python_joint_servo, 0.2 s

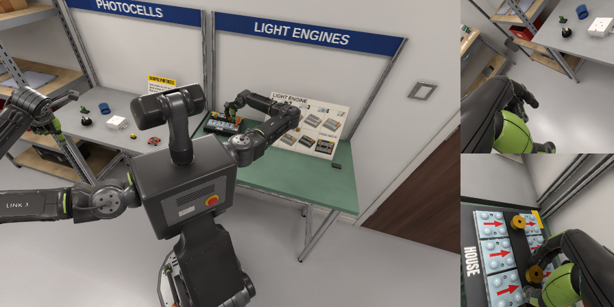R joints 88 77 -97 90 81 -46 14, 520 -461 81, -1 -1 -100, 100 5 -1, 29, tips 15 25 124, 24 69 125, 6 69 125, -10 40 64, -22 39 58. L joints 144 74 -105 123 89 -98 63, 380 331 334, -1 0 -100, -95 -32 1, 36, tips 15 -12 124, 15 -82 125, 6 -43 74, -10 -40 66, -22 -39 59. Torso joints 427. Base. Camera -421 117 870, 60 -38 -70, -49 -87 5
right.servo_j([1.543, 1.346, -1.688, 1.571, 1.409, -0.805, 0.246])
right.gripper.move(0.029)
right.move_thumb(0.015, 0.025, 0.124)
right.move_index(0.024, 0.069, 0.125)
right.move_middle(0.006, 0.069, 0.125)
right.move_ring(-0.010, 0.040, 0.064)
right.move_little(-0.022, 0.039, 0.058)
left.servo_j([2.513, 1.296, -1.830, 2.152, 1.548, -1.711, 1.100])
left.gripper.move(0.036)
left.move_thumb(0.015, -0.012, 0.124)
left.move_index(0.015, -0.082, 0.125)
left.move_middle(0.006, -0.043, 0.074)
left.move_ring(-0.010, -0.040, 0.066)
left.move_little(-0.022, -0.039, 0.059)
torso.move(0.427)
base.move(0.000, 0.000, 0.000)

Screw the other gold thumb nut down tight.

right.servo_j([1.500, 1.323, -1.634, 1.430, 1.762, -0.820, -0.334])
right.move_index(0.024, 0.068, 0.125)
right.move_ring(-0.010, 0.040, 0.065)
right.move_little(-0.022, 0.039, 0.059)
left.move_index(0.015, -0.081, 0.125)
left.move_middle(0.006, -0.044, 0.074)
left.move_little(-0.021, -0.039, 0.060)
